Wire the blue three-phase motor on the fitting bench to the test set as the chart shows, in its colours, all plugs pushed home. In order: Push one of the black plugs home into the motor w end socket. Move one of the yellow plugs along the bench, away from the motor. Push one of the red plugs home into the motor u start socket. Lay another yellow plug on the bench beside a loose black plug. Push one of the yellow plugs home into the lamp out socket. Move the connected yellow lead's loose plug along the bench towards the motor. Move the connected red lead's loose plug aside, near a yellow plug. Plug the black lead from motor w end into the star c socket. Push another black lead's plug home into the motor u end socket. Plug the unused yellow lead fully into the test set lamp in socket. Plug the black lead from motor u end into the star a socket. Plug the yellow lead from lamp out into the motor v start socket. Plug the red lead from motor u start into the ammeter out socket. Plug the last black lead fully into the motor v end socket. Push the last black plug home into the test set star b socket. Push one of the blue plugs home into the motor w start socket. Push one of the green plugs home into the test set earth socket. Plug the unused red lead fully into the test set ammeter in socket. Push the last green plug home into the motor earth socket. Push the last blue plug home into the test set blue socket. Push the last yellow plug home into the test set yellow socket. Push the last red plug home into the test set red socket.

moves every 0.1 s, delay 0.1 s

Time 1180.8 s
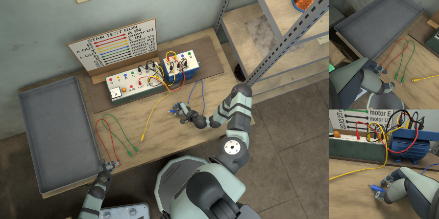C577 R513859333433574499498500600012t513522604i513557605m506537562r491534555e586779332 L440815257556565551576435500017t513481604i513440605m505463562r492466556e432718182

Rt500503500i500497500m500500499
Rt500507499i501494499m500500497r500500498
Rt500510498i501490497
Rt500508498i501492497
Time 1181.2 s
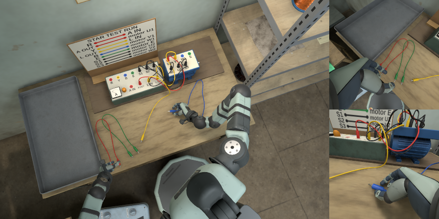C577 R513860333433574499498500600007t514525603i513553605m505537561r492534555e585780332 L440814257556565551576435500017t513481604i513440605m505463562r492466556e432718182

Rt500512496i502488496m500500497r500500498
Rt500515495i502487495r500500498
R501501499i502487495m500500497r500500498
Ri502486495m500500498r500500498
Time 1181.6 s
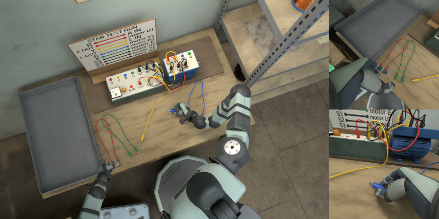C577 R513860333433574499498500600002t515529603i514549604m505537557r492534552e585780332 L440815257556565551576435500017t513481604i513440605m505463562r492466556e432718182

Rt500515495m500500498r500500498
Rm500500498r500500498
Rr500501498
hold
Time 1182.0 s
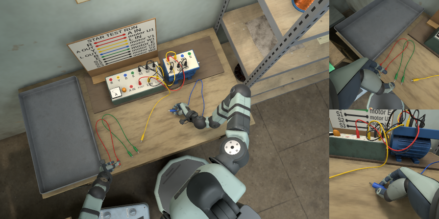C577 R513860333433574499498500600001t515529603i515549604m505537554r492534549e585780332 L440814257556565551576435500017t513481604i513440605m505463562r492466556e432718182

Rm500501499r500501499
R500494499501499499500
R500483499502497498500
R500471499505494497500t500510496i501488495r500501499
R501463499509491495500t500504499i500494498
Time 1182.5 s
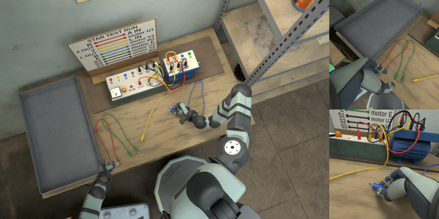C577 R513857333434575498496498600001t514530603i515549604m505538553r492535548e587778333 L440815257556565551576435500017t513481604i513440605m505463562r492466556e432718182

R501459499512488493500t500503499i499495498
R500459499513487493500i500495498e528478494
R500460500512488493500t501507498i501494498e531480490
R500460502512488493500
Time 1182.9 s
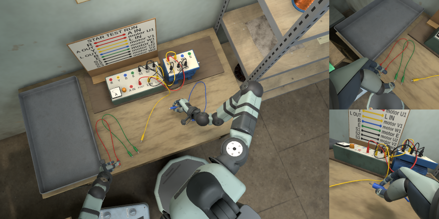C577 R513841333442581501478484596003t513528603i513549604m506538553r492536547e597769331 L440814257556565551576435500017t513481604i513440605m505463562r492466556e432718182

R500460504512487494500
R501461505512487494500
R502462507512488493500
R502463510512488492500
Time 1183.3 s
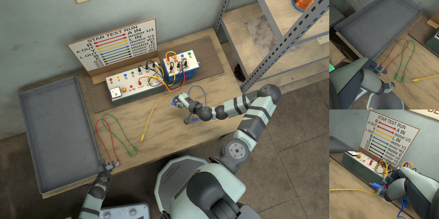C577 R513823336450586506459470586002t514529603i514549604m506538553r492536547e612761324 L440815257556565551576435500017t513481604i513440605m505463562r492466556e432718182

R503465513512488492500
R504467516512488492500
R504467519512487492500
R504469521512488492500
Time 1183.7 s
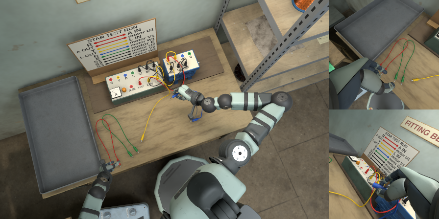C577 R514807342458590514440461570002t514529603i514549604m506538553r492536547e620760316 L440814257556565551576435500017t513481604i513440605m505463562r492466556e432718182

R505470523512488492500
R505472525512488492500
R505474527512488493500
R504476529512488493500i501493498
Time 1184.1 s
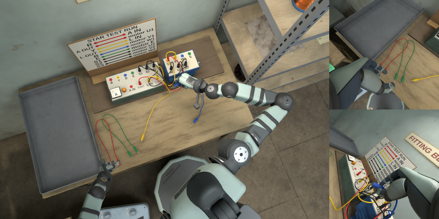C577 R516795353465591523424458550002t514529603i514549604m506538553r492536547e621760316 L440814257556565551576435500017t513481604i513440605m505463562r492466556e432718182

R505479530513488493500t500508498i501491497
R505481532513487492500t500506499i501493498
R505483534512488492500t500509498i501491497
R505487534512488493500t500511496i501489496
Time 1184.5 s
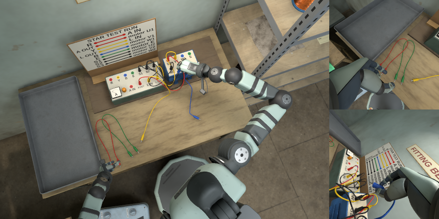C577 R519785367470589534412460527002t514529604i514549605m506538553r492536547e618758318 L440814257556565551576435500017t513481604i513440605m505463562r492466556e432718182

R506492535513488493500t501513495i502487495
R506496536513488493500t501514494i503485494
R506503534512488493500t501516494i503483493
R506510533512488493500
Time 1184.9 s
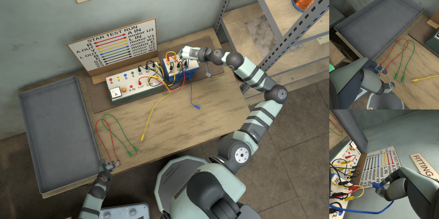C577 R521782384472585544405468503001t514530603i514549605m506538553r492536547e613754323 L440814257556565551576435500017t513481604i513440605m505463562r492466556e432718182

R505520529513488493500t501516494i503483493
R503527522513488493500
R503534514513488492500
R502536507512489493500t504517494i494484493
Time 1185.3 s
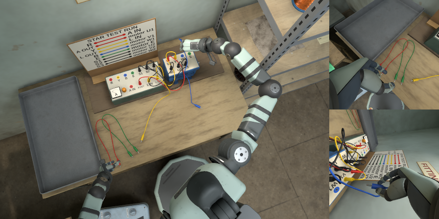C577 R523790397472579554404480480000t512531603i523546604m506538553r492536547e606753328 L440814257556565551576435500017t513481604i513440605m505463562r492466556e432718182

R501535503511489494500t503509496i495495497
R501533500511489494500t503507497i497494497
R501527499508492495500t503491505i497509504m500499510r500498509
R500521498506495497500t504494505i498506504
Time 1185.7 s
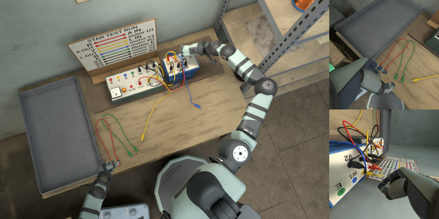C577 R524806400469572562408495461000t508540600i516538601m506538553r492536547e603754329 L440814257556565551576435500017t513481604i513440605m505463562r492466556e432718182

R500512498503497498500t505497504i499504503
R500503498501499499500t505502501i500499501
Rt503506498i501494498m499500500r499500500
Rt502514494i502486494m500500497r500500497
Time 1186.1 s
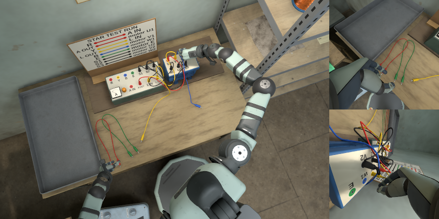C577 R524812400469570564410500456000t511535605i514545606m506537563r492534556e602755330 L440814257556565551576435500017t513481604i513440605m505463562r492466556e432718182

Rt502512496i502488496
R500498498499500500500t502508498i502493498r500500498
R500495498497500500500t502501499i500499499m500499500r500500501
R500491497494500501500t502492500i499508500m500500502r500500502
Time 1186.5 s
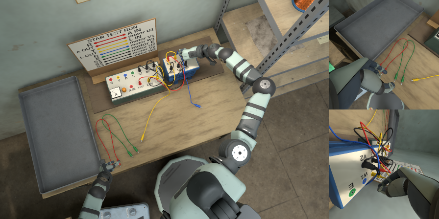C577 R524812400469570564410500456000t511536604i515543606m505537560r492534553e602755330 L440814257556565551576435500017t513481604i513440605m505463562r492466556e432718182

R501488494490499502500t501489500i498514501r500500502
R502488491487499502500t501490500m500500502
R502492488486500502500i499507500
R502494487486500502500
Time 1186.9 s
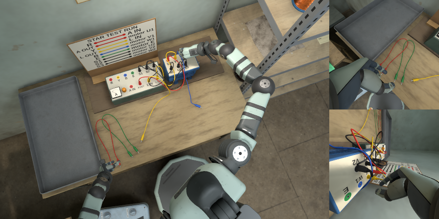C577 R524808398467578553411492456006t512526604i513553606m505537562r492534555e601754331 L440814257556565551576435500017t513481604i513440605m505463562r492466556e432718182

R503497488488499501500
R502498489490499501500
R501499490492500501500
R501499493494500501500
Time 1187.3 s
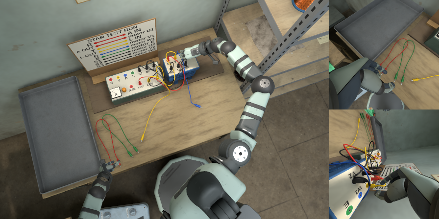C577 R525807393464586537411481458009t513524604i513555606m505536562r492534555e600753331 L440814257556565551576435500017t513481604i513440605m505463562r492466556e432718182

Rt500501500
hold
hold
hold
hold
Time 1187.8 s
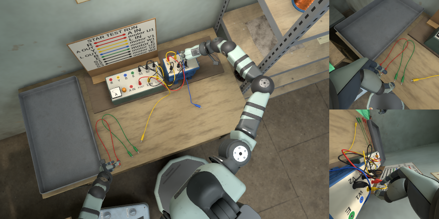C577 R525807391464587533411478459009t513524604i513555606m505536562r492534555e600753331 L440814257556565551576435500017t513481604i513440605m505463562r492466556e432718182

R498504501
R495510504
R493514505
R493515505
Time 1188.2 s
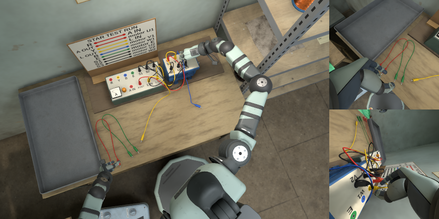C577 R524810393464587533411478459009t513524604i513555606m505536562r492534555e598753332 L440814257556565551576435500017t513481604i513440605m505463562r492466556e432718182

R494514505
R494513504
R494512503
R496509501
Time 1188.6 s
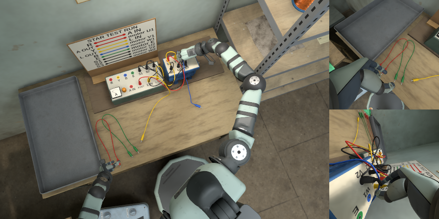C577 R521817395464587533411478459009t513524604i513555606m505536562r492534555e593756334 L440814257556565551576435500017t513481604i513440605m505463562r492466556e432718182

R498505500
hold
hold
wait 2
Rt500501500i500497500
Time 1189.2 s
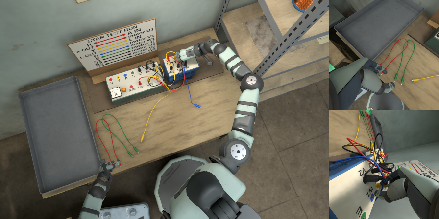C577 R520820396464587533411478459009t513524604i513555606m505536562r492534555e591757335 L440814257556565551576435500017t513481604i513440605m505463562r492466556e432718182

Rt500504500i500494500
Rt500504500i500494500
Rt500504500i501494500
Rt500504500i501493500
Rt500504500i501493499
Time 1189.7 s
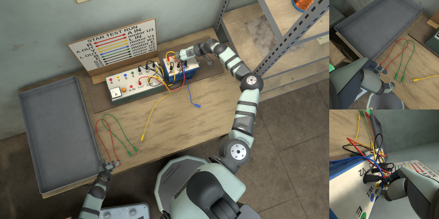C577 R520820396464587533411478459002t513528604i513549606m505536562r492534555e591757335 L440814257556565551576435500017t513481604i513440605m505463562r492466556e432718182

Rt500504500
Rt500504500i501496499
Rt500505500i501496499
Rt500505500
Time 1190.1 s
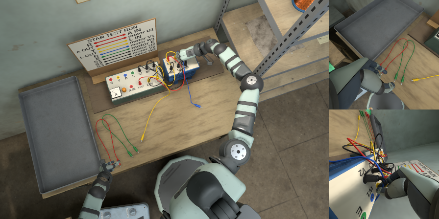C577 R520820396464587533411478459000t513532605i514543605m505536562r492534555e591757335 L440814257556565551576435500017t513481604i513440605m505463562r492466556e432718182

Rt500506500i500496499
Rt500507499
hold
R500498498t501510496i502490496m500500498r500500499
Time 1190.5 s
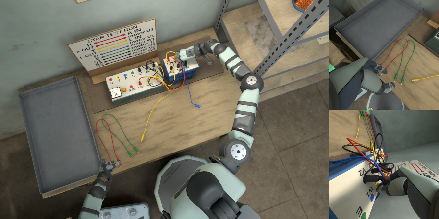C577 R520820396464587533411478459000t513535606i514543606m505536562r492534555e591757335 L440814257556565551576435500017t513481604i513440605m505463562r492466556e432718182

R500495498t502515494i503485494m500500497r500500497
R500491499t502516493i503484493
R502485501m500500497
R504481503m500500497r500500498
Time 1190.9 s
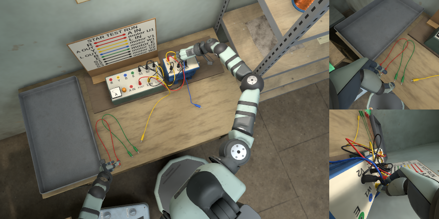C577 R520818396464587533411478459000t513535605i514542605m505536560r492534553e591756335 L440814257556565551576435500017t513481604i513440605m505463562r492466556e432718182

R506477505r500500498
R507474506m500500497r500500498
R508474505r500500498
R508478503m500500497r500501498
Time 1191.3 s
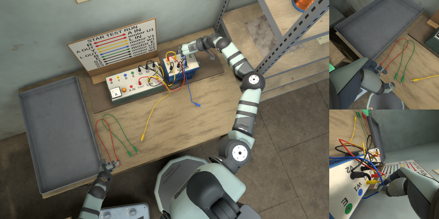C577 R523808399463587533411478459000t512535605i514542605m505536557r492534550e591752335 L440814257556565551576435500017t513481604i513440605m505463562r492466556e432718182

R505487501r500501498
Rm500501498r500501498
hold
Rr500501499
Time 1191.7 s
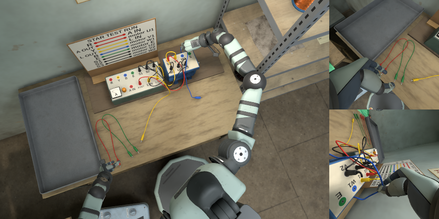C577 R525803400463587533411478459000t512535605i514542605m505537554r492535548e591750335 L440814257556565551576435500017t513481604i513440605m505463562r492466556e432718182

hold
R500498498
hold
hold
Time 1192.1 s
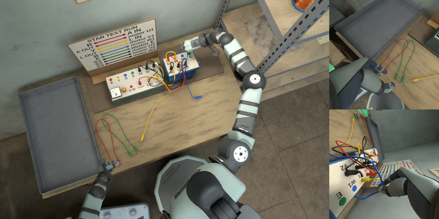C577 R525803400464587533411478459000t512535605i514542605m505537553r491536547e591750335 L440814257556565551576435500017t513481604i513440605m505463562r492466556e432718182

hold
hold
hold
hold
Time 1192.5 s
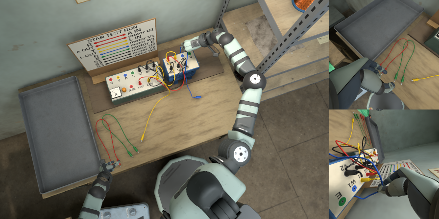C577 R525803400464587533411478459000t512535605i514542605m505537553r491536547e591750335 L440814257556565551576435500017t513481604i513440605m505463562r492466556e432718182

hold
R501492500
R502484501501501499500
R502476502502501498500
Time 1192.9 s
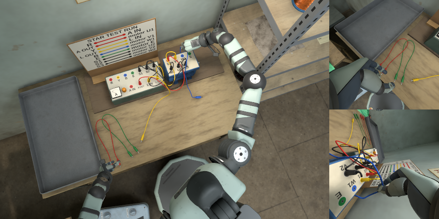C577 R525802400464587533411478459000t512535605i514542605m505537553r491536547e591749335 L440814257556565551576435500017t513481604i513440605m505463562r492466556e432718182

R503470503503501498500
R504467503503501498500
R505467502503501498500e492486500
R506467501503501498500
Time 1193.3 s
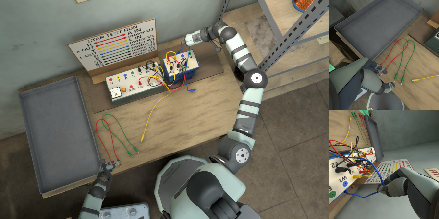C577 R526790403466587536410482460000t512535605i514542605m505537553r491536547e590743334 L440814257556565551576435500017t513481604i513440605m505463562r492466556e432718182

R506468501502502498500
R506469500502502498500
R506474498502501499500
R506480497502501499500
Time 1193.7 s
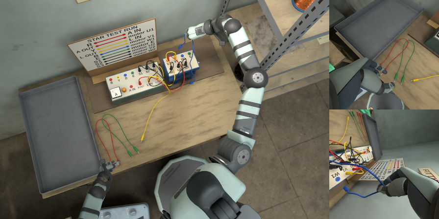C577 R529777404470586540409486462000t512535605i514542605m505537553r491536547e588736333 L440814257556565551576435500017t513481604i513440605m505463562r492466556e432718182

R504485497
R502492498501500499500
hold
R500499498
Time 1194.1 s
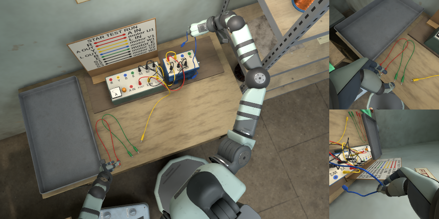C577 R530770404471586542408488462000t512535605i514542605m505537553r491536547e588733332 L440814257556565551576435500017t513481604i513440605m505463562r492466556e432718182

hold
hold
hold
hold
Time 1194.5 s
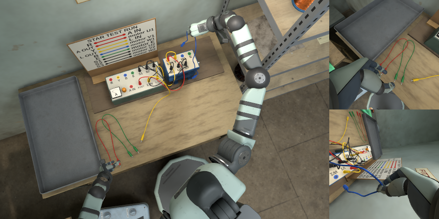C577 R530770404471586542408488462000t512535605i514542605m505537553r491536547e588733332 L440814257556565551576435500017t513481604i513440605m505463562r492466556e432718182

R500498497
hold
hold
hold
R506493493501502501500 L495500488499502502500
